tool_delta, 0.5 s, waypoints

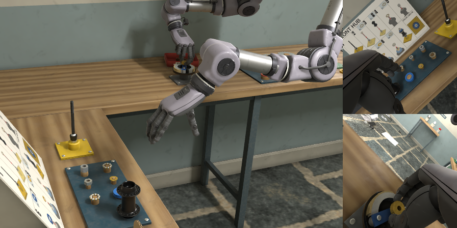R 90 658 1917, 0 100 -8, 58 -6 -81, 21, tips 15 27 124, 22 63 125, 5 63 125, -12 43 56, -28 40 51. L 32 565 1079, 0 100 0, 98 0 22, 96, tips 15 12 123, 26 -105 124, 5 -106 125, -16 -106 122, -40 -102 103. Base. Camera 1524, 2 43 90, 100 -5 0

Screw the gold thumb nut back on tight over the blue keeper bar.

R498502501504497556485t503520494i500495499m500492497r500500500l500500500 L499500500 B500500500
